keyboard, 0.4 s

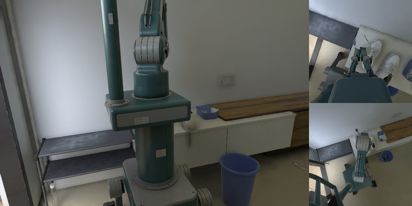R -41 220 1346, -44 77 46, 75 4 65, 0. Base. Camera 1052, -1 29 96, 100 3 0

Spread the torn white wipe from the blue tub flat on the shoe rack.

> a92 f13 s20 k1 q5 j1 x1
